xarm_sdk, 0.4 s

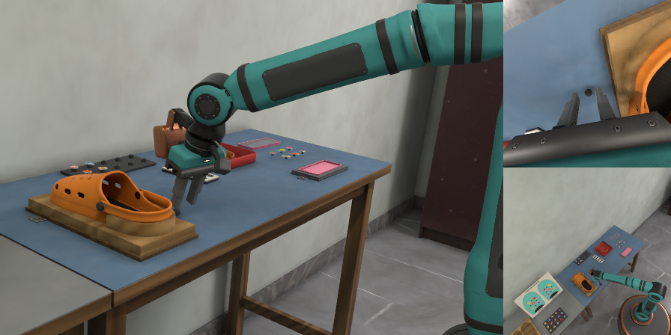R 595 255 42, 29 2 -96, -6 100 0, 30. Base. Camera -261 946 442, 67 -69 -28, -69 -72 9
arm.set_servo_cartesian([595.4, 254.6, 41.5, -179.9, 17.0, -176.5])
arm.set_gripper_position(234)
base.move(0.0, 0.0, 0.0)

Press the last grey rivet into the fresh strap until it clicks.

arm.set_servo_cartesian([599.4, 254.6, 29.2, -179.9, 17.0, -176.6])
